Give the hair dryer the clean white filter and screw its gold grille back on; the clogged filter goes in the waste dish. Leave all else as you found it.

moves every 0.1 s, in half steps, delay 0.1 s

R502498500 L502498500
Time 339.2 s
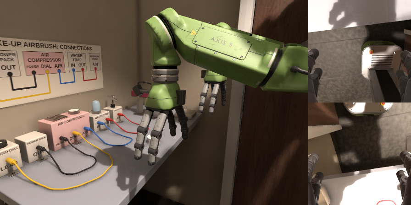C513 R556544418500600500441500419126t518426647i518574647m482574647r482426647e629496397 L505549350500600500559500581126t518574647i518426647m482426647r482574647e573503317

B503501496
B509505484
R500500500 B519510468
R496502500 L496502500 B528514452
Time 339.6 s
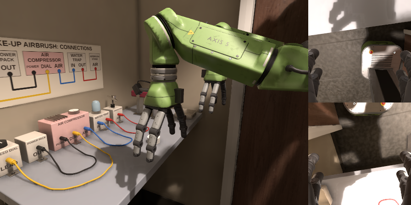C513 R556543420500600500439500421126t518426647i518574647m482574647r482426647e628496398 L503549353500600500561500579126t518574647i518426647m482426647r482574647e571503318

B536517440
B541520431
B544521427
B544521426
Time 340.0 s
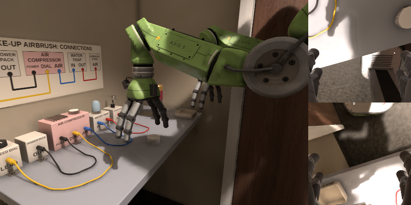C513 R553543433500600500426500433126t518426647i518574647m482574647r482426647e621496399 L489549377500600500574500567126t518574647i518426647m482426647r482574647e552503330

B542519430
B537517437
B531514448
B522511462
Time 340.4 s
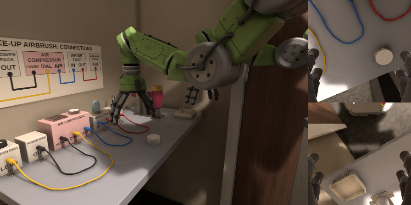C513 R553544449500600500414500449126t518426647i518574647m482574647r482426647e614496401 L480549406500600500586500551126t518574647i518426647m482426647r482574647e532503348

B513507478
hold
hold
hold
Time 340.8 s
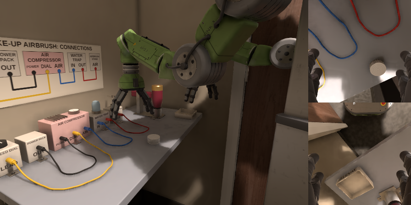C513 R554544454500600500411500454126t518426647i518574647m482574647r482426647e611496403 L478549414500600500589500546126t518574647i518426647m482426647r482574647e526503355

hold
hold
hold
hold
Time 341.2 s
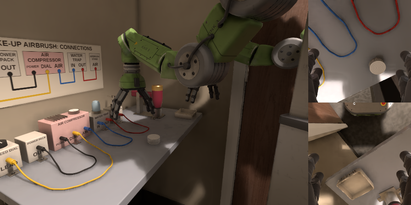C513 R555543453500600500411500453126t518426647i518574647m482574647r482426647e611496403 L479549414500600500588500547126t518574647i518426647m482426647r482574647e526503355

hold
hold
hold
R502484504t500502500i500498500m500498500r500502500 L504496506500516500500t500498500i500502500m500502500r500498500
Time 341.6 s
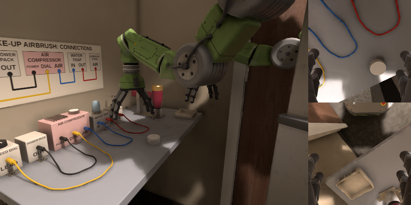C513 R555543453500600500411500453126t518426647i518574647m482574647r482426647e611496403 L479549414500600500588500547126t518574647i518426647m482426647r482574647e526503355

R503466512t500508500i500492500m500492500r500508500 L505492516500536500500t500492500i500508500m500508500r500492500
R503446518t500512500i500488500m500488500r500512500 L508486527500564500500t500488500i500512500m500512500r500488500
R506436520t500511500i500489500m500489500r500511500e485474515 L513480537500584500500t500489500i500511500m500511500r500489500
R505440518t500508499i500489499m500489499r500511499e485478517 L517476543500602500500t500492500i500511500m500511500r500489500
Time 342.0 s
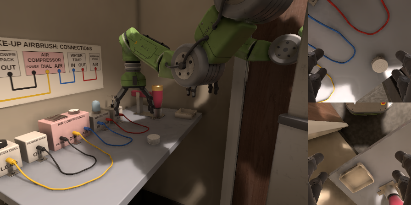C513 R555536456500600500411500453112t518436647i518564647m482564647r482436647e610493404 L480547418500600500599500516112t518564647i518436647m482436647r482564647e524503357

R505456514t500506500i500489500m500489500r500511500e487488513 L518474547500612500500t500494500i500511500m500511500r500489500e484492531
R503476508t500505500i500489500m500489500r500511500 L518474549500616500500t500495500i500511500m500511500r500489500
Rt500506500i500488500m500488500r500512500 L518474551502616500500t500495500i500511500m500511500r500489500
Rt500507500i500489500m500489500r500511500 L518476549500616498500t500493500i500511500m500511500r500489500
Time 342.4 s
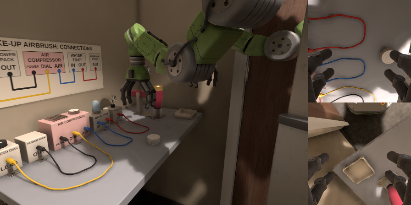C513 R556528459500600500411500453091t518444647i518551647m482551647r482449647e607490407 L483542428499600500580500441091t518556647i518449647m482449647r482551647e521502364

Rt500508500i500490500m500490500r500510500 L518474549500616498500t500492500i500511500m500511500r500489500
Rt500509500i500495500m500495500r500505500 L518474549500616500500t500491500i500505500m500505500r500495500
Rt500509500i500496500m500496500r500504500 L518474549502616500500t500491500i500504500m500504500r500496500
Rt500504500i500499500m500499500r500501500 L518474549500618500500t500491500
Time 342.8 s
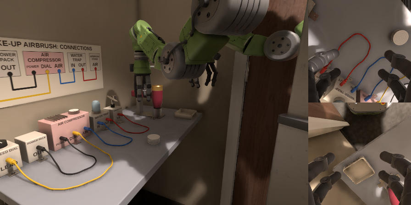C513 R556528459500600500411500453071t518454647i518541647m482541647r482459647e607490407 L487537439500600500510500401071t518546647i518459647m482459647r482541647e518501372

Rt500505500i500486498m500486498r500514498 L518472549500616500500t500497500i500512499m500512499r500488499
Rt500502500i500499500m500499500r500501500 L518474549500616500500i500501500m500501500r500499500
Rt500506499i500494499m500494499r500506499 L518474549500616498500t500495499i500505499m500505499r500495499
Rt500502500i500506501m500506501r500494501 L518474549500616498500t500498500i500496500m500496500r500504500
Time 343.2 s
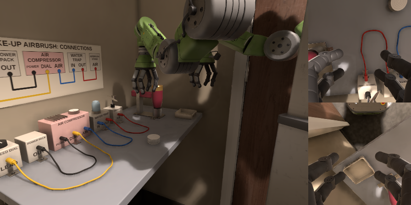C513 R556528459500600500411500453059t518459647i518534646m482534646r482466646e607490407 L490532449500600500433499426061t518541647i518465647m482465647r482535647e516498381

L518474547502616500500i500497500m500497500r500503500
L518474547502618500500t500501500
Ri500502500m500502500r500498500 L518474547502616500500
L518472549502616500500
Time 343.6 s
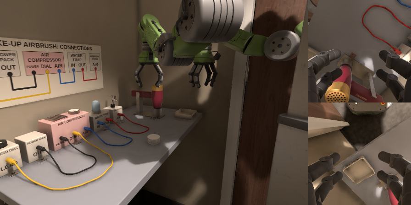C513 R556528459500600500411500453061t518461647i518539647m482539647r482461647e607490407 L494527460500600500400500499061t518539647i518462647m482462647r482538647e515493390

L518474549500616500500
L518474549500616500500
L518472549502618500500
L518474547502618500500
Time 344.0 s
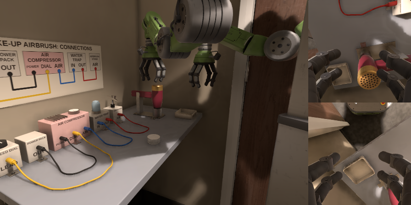C513 R556528459500600500411500453062t518461647i518539647m482539647r482461647e607490407 L497522470500600499432501573061t518539647i518461647m482461647r482539647e515487400

L518474547502618500500
L518474547502616500500
L518474547502616500500
L516476545502608500500
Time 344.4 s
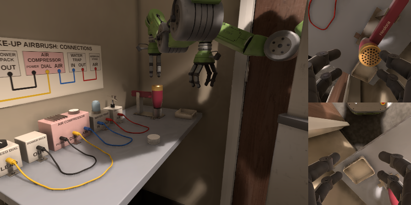C513 R556528459500600500411500453062t518461647i518539647m482539647r482461647e607490407 L501517481500600500509500600061t518539647i518461647m482461647r482539647e515483409

L513484539502596500500
L510504525502568500500
L507522511502538500500
L502520502
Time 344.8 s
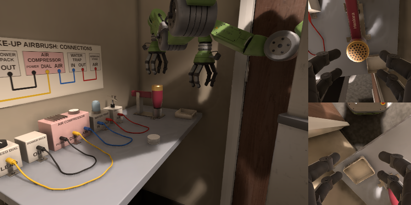C513 R556528459500600500411500453062t518461647i518539647m482539647r482461647e607490407 L503516488500600500563500578061t518539647i518461647m482461647r482539647e516480417

L500506498502504500500
hold
hold
hold
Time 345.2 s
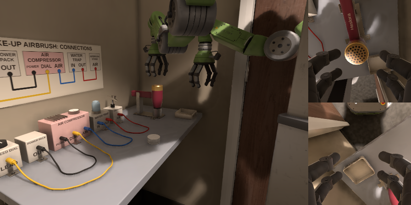C513 R556528459500600500411500453062t518461647i518539647m482539647r482461647e607490407 L503518488500600500566500575061t518539647i518461647m482461647r482539647e516483417

hold
L502498496
R500498496
L500496494
L500496496
hold
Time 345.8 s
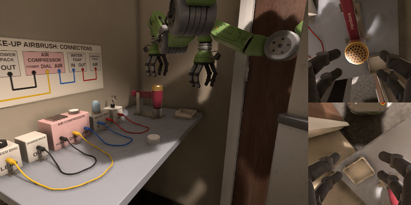C513 R556528459500600500411500454062t518461647i518539647m482539647r482461647e607489407 L503518488500600500566500575061t518539647i518461647m482461647r482539647e516483417

hold
L502510496500502500500t500498500i500503500m500503500r500497500
L501524492498506500500t500493499i500510499m500510499r500490499
L501540488498508502500t500498500i500503500m500503500r500497500
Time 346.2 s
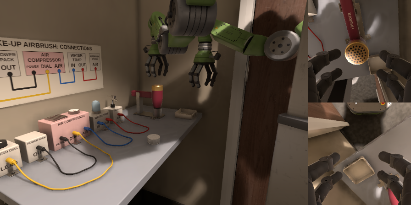C513 R556528459500600500411500453062t518461647i518539647m482539647r482461647e607489407 L503519488500600500567500574059t518538647i518463647m482463647r482537647e516484417

L499552488500510502500i500499500m500499500r500501500
L499556490500508500500
L499550492500506500500
L500538496
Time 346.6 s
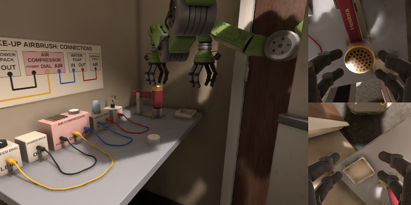C513 R556528459500600500411500453062t518461647i518539647m482539647r482461647e607489407 L503530486500600499571501570056t518536646i518464646m482464646r482536646e516490414

L502530496
R502498498 L502516498
hold
hold
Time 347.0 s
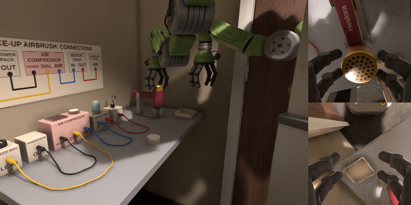C513 R556528459500600500411500453062t518461647i518539647m482539647r482461647e607489407 L503535486499600499572501570057t518537646i518464646m482464646r482536646e516495413

hold
L500498496t500497500i500503500m500503500r500497500
Lt500492500i500508500m500508500r500492500
Lt500494500i500505500m500505500r500495500
Lt500492499i500512498m500512498r500488498
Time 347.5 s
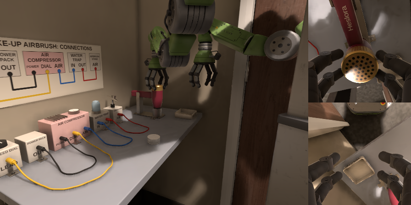C513 R556528459500600500411500453062t518461647i518539647m482539647r482461647e608489407 L503535486499600499572501570048t518532647i518468646m482468646r482532646e516495413

Lt500482495i500527492m500527492r500473492
Lt500471489i500540482m500540482r500459482
L500498498500494500500t500471488i500541481m500541481r500458481
L500498498502466500500
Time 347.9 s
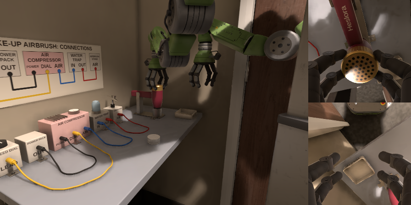C513 R556528459500600500411500453062t518461647i518539647m482539647r482461647e608489407 L503535486499600499572501570040t519528646i518472646m482472646r482529646e516495413

L500498496502432500500i500539482
L500496496502402500500
L500496496500384500500e498498500
L500498498500374500500
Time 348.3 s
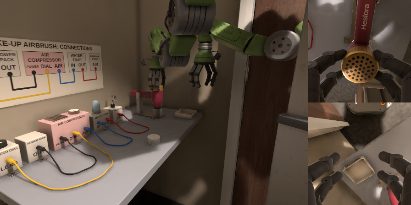C513 R556528459500600500411500453062t518461647i518539647m482539647r482461647e608489407 L503535486500600500528500596039t519528646i518472646m482472646r482528646e516495413

L500498498500372500500
L500496498500374500500
L500496496500374500500e500496498
L500496496500374500500
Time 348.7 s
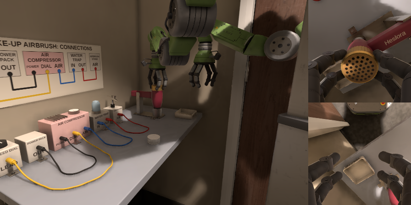C513 R556528459500600500411500453062t518461647i518539647m482539647r482461647e607489407 L503535486500600500442500582039t519528646i518472646m482472646r482528646e516493413

L500498498500374500500
L500498498500374500500
L498496496500374502500
L498496496500374502500
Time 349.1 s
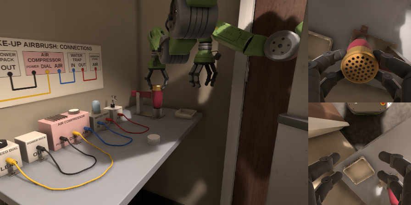C513 R556528459500600500411500453062t518461647i518539647m482539647r482461647e607490407 L503535486501600500400501506039t519528646i518472646m482472646r482528646e516492412

L500498496500374500500
L500496496500374500500
L500496496500374500500
L500498496500374500500
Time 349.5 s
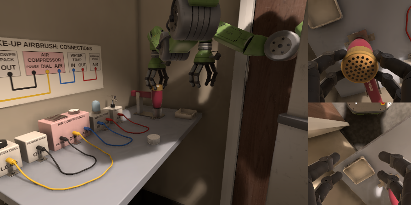C513 R556528459500600500411500453062t518461647i518539647m482539647r482461647e607490407 L503535486500600500433500426039t519528646i518472646m482472646r482528646e516489411

L500498496500374500500
L502496496500374500500
L502496498500374500500
L502496498500374500500
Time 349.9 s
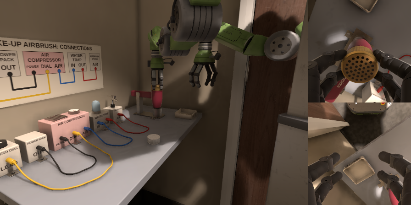C513 R556528459500600500411500453062t518461647i518539647m482539647r482461647e607490407 L503535486500600500516500401039t519528646i518472646m482472646r482528646e517485410

L500496498500374500500
L502496498500374498500
L502496498500374498500
L502496498500374500500
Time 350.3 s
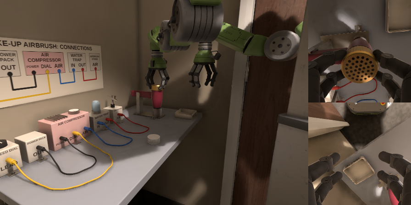C513 R556528459500600500411500453062t518461647i518539647m482539647r482461647e607490407 L503535486500600500587500451039t519528646i518472646m482472646r482528646e517481410

L500496498500374500500
L500496498500374500500
L500496498500380500500
L500498498500410500500
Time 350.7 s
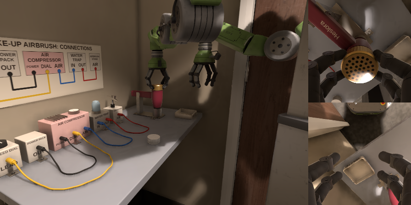C513 R556528459500600500411500453062t518461647i518539647m482539647r482461647e607490407 L503535486500600500593500537039t519528646i518472646m482472646r482528646e517475410

L500498498502440500500
L500498498502458500500
L500498498500462500500
L500498498500472500500i501539482m501540482r501460481
